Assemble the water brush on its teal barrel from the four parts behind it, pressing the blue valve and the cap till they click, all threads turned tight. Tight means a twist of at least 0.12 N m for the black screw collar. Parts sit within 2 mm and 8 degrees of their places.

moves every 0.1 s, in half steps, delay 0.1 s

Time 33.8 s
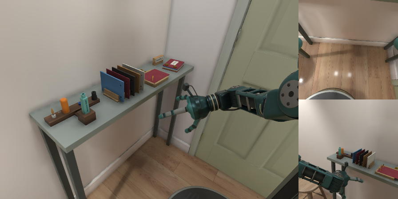C534 R543606389448573545582526551148t500416653i573542653m427542653e584533317

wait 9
R498498499
R491486499498500499500t500506500i495497500m505497500
R484472499496500500500t500512500i490494500m510494500
R472454499494500498500i490494500m510494500
R466444497493500500500t500509500i491495500m509495500
R472454496493498500500t500506500i491495500m509495500
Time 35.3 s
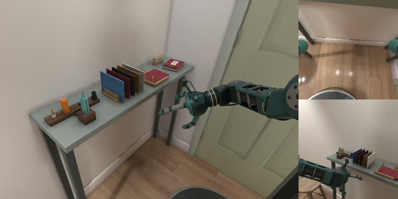C534 R538599389449575542582527550128t500427653i563536653m437536653e588532314

R487478499t500505500i491495500m509495500
R497496501500500500500t500505500i491495500m509495500
Rt500507500i491495500m509495500
R500500500t500508500i490495500m510495500
Rt500508500i490494500m510494500
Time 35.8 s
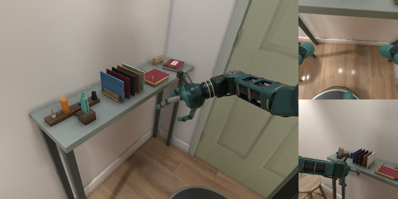C534 R536595389449576541582528550103t500437653i550529653m450529653e589532314

Rt500508500i490494500m510494500
Rt500508499i490494495m510494495
Rt500508499i490494490m510494490
Rt500508500i490494487m510494486
Rt500511496i490494488m510494488
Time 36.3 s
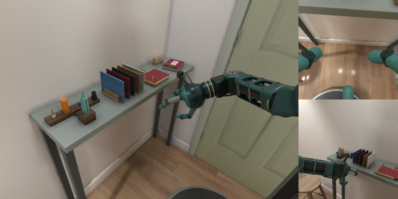C534 R536595389449576541582528550069t500449652i534520646m466520646e589532314

Rt500512492i490494492m510494492
Rt500511489i491495496m510494497
Rt500512488m506497499
Rt500511492i495497500m505497500
Rt500509495i496498500m504498500
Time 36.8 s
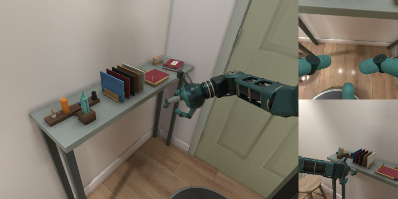C534 R536595389449576541582528550038t500467640i521512636m479512637e589532314

Rt500506498i497498500
Rt500505499
Rt500505500
R497500501498500499500t500503500i499499499m501499499
R486496503494496494500t500505498i494496496m506496496
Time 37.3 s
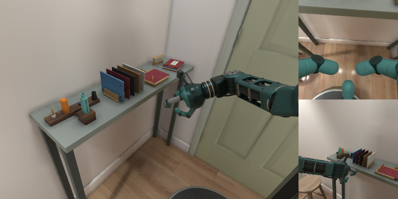C534 R536595389449576541582528550026t500477636i518510636m482510637e589532314

R469490504489492488500t500500499i499499500m501499500
R447482504481490481500t500504498i495497497m505497497
R428472501477492476500t500500501i503502502m497502502
R410458492479494477500
R403450481483498482500
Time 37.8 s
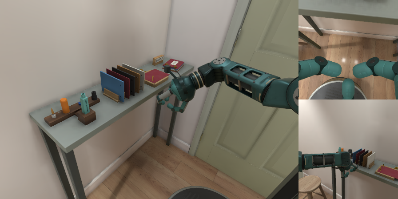C534 R524591389459587527583523551019t500480635i515509635m485508635e592535327

R404444468483502489500
R410442459485504493500
R415442451487504499500
R420442444487506501500
R426442438486506503500
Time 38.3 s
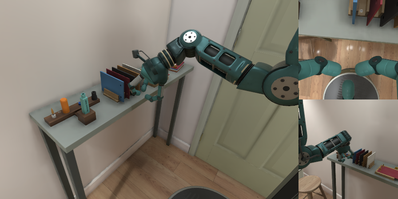C534 R500577380466593516585523547023t500480636i517510636m483510636e585536339

R431444437486504503500
R442450439488504504500
R452458448490502505500
R467470462491502504500
R481480478493502503500
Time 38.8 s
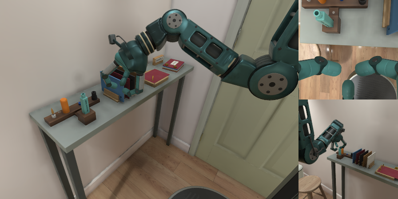C534 R484564365464593508586530541023t500480636i517510636m483510636e577536342

R492492490
hold
hold
R500500500
B501500500
B508500500
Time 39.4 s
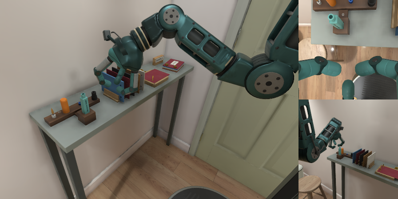C534 R482562363463593506586532540023t500480636i517510636m483510636e577536342

B522500500
B538500500
B551500500
B558500500
B559500500
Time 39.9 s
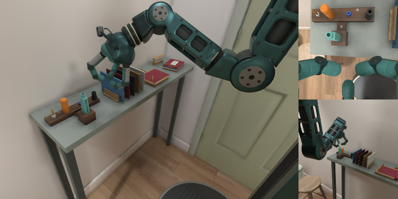C534 R471562375463593507586532540023t500480636i517510636m483510636e563536357

B555500500
B546500500
B532500500
B515500500
hold
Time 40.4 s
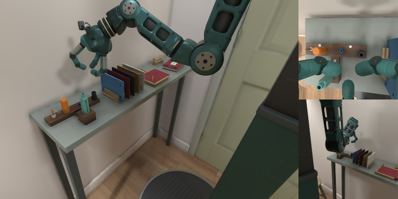C534 R454563393463593506586531540023t500480636i517510636m483510636e549536371

hold
hold
hold
hold
R488508500498500492500
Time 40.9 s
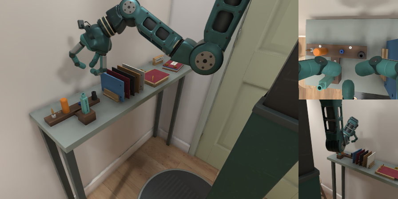C534 R455562392463593507586532540023t500480636i517510636m483510636e549536371

R482512491498500485500
R476516485497500475500
R473522483494500468500
R469526485494500465500
R470528488495500466500
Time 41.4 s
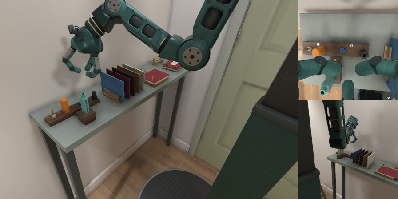C534 R450567389481598503591516539023t500480636i517510636m483510636e534532375

R474534488497500472500
R478542486497500479500
R484550488498500489500
R488552492
R495544497
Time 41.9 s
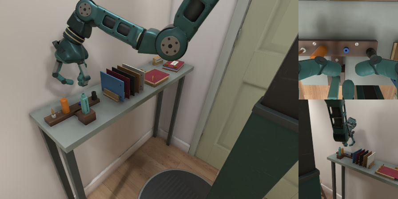C534 R445577386501600500592499539023t500480636i517510636m483510636e524529376

R498528499
R500512500
hold
hold
R504510498
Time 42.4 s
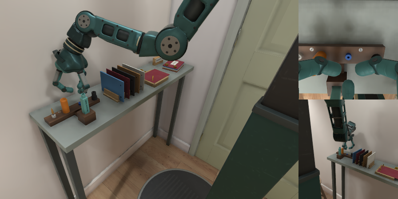C534 R444582386500600500592500539023t500480636i517510636m483510636e524529376

R507524497
R504542498
R501552498
R500548500
R500538500
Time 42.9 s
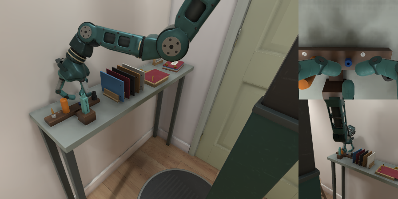C534 R445593385501600500592500539023t500480636i517510636m483510636e525529376

R499526502
R500518500
R500514500
R501512498t500503500i498499500m502499500
R500508500500498500500t500505500i496498500m504498500
